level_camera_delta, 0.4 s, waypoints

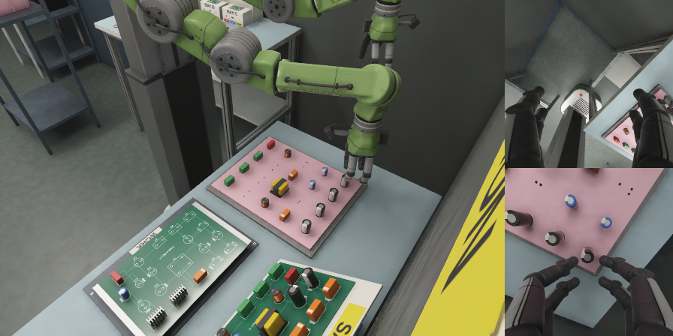R 242 629 601, 0 100 0, 16 0 99, 30, tips 18 -23 147, 18 23 146, -18 22 147, -18 -23 146. L 329 490 882, 0 100 0, -5 0 -100, 126, tips 18 74 147, 18 -74 147, -18 -74 147, -18 74 147. Base. Camera 682, -2 71 70, 100 3 0

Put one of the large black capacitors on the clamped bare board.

R499521498500499500501t500499500i500501500m500500500r500500500 L500500500 B500500500
